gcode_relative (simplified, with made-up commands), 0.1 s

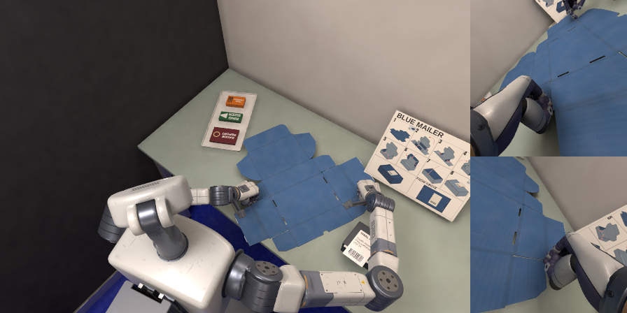R 636 -372 13, 13 6 -99, 89 44 15, 0, tips 21 44 80, 17 49 124, 6 44 74, -10 40 66, -22 39 60. L 463 11 9, 13 -7 -99, -87 46 -14, 0, tips 21 -44 80, 20 -35 118, 6 -43 75, -10 -40 66, -22 -39 60. Base. Camera -153 -382 1352, 48 34 -81, 43 -89 -12

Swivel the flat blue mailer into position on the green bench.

T2 M100 (index) -0.5 -1.7 0.9
